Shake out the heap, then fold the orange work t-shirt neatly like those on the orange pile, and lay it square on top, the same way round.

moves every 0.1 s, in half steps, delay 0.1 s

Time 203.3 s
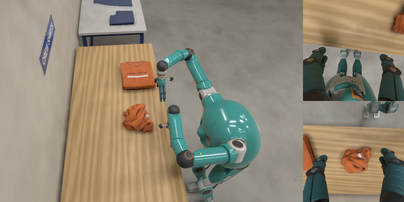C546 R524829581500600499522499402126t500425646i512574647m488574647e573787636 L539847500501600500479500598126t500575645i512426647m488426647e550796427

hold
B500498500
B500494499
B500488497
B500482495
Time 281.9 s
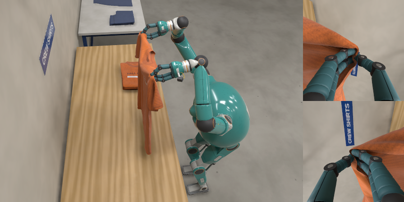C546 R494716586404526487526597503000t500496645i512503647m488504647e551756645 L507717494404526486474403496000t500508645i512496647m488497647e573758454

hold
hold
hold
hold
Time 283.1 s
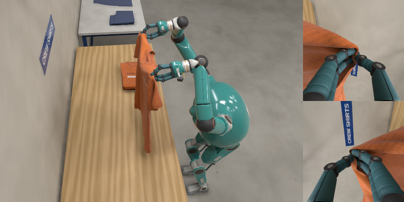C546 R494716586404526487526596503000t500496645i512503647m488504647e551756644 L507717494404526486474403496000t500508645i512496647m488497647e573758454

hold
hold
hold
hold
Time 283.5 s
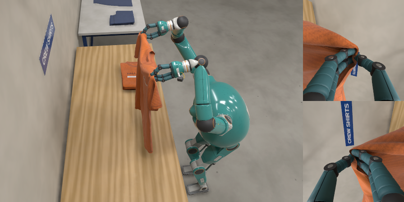C546 R494716586404526487526596503000t500496645i512503647m488504647e551756644 L507717494404526486474403496000t500508645i512496647m488497647e573758454

hold
hold
hold
hold
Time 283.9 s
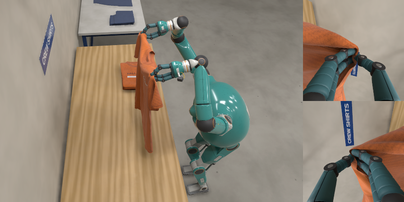C546 R494716586404526487526596503000t500496645i512503647m488504647e551756645 L507717494404526486474403496000t500508645i512496647m488497647e573758454

hold
hold
hold
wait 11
R505510504501500498500 L505508497501500498500
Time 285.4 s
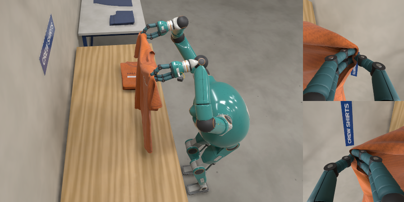C546 R494716586404526487526596503000t500496645i512503647m488504647e551756645 L507717494404526486474403496000t500508645i512496647m488497647e573758454

R509520507501500496500 L509516495502502494500
R511522509501500493500 L511520493501502493500
R510522510502500491500 L511522496501500493500
R508524509502500491500 L509522495502500491500
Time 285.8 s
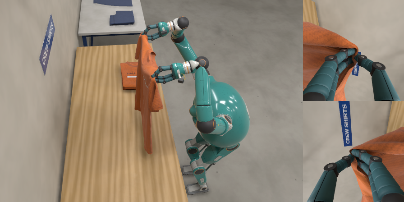C546 R496719587405529487529596504000t500496645i512503647m488504647e551757646 L509719493405529487471404496000t500508645i512496647m488497647e574759453

R504516508501500493500 L504514495502500491500
R479480501 L478480493
R451442494 L451442492
R433424491 L435422489
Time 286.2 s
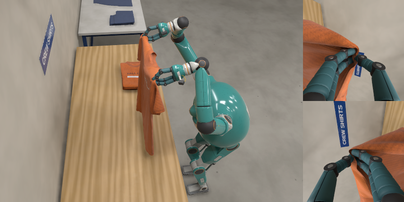C546 R495721589407534487533594505000t500496645i512503647m488504647e551757646 L508721492407534488467406495000t500508645i512496647m488497647e573759453

R435424492 L435422489
R460450496 L459450493499500502500
R490484500 L491484498
R523528503 L525526504
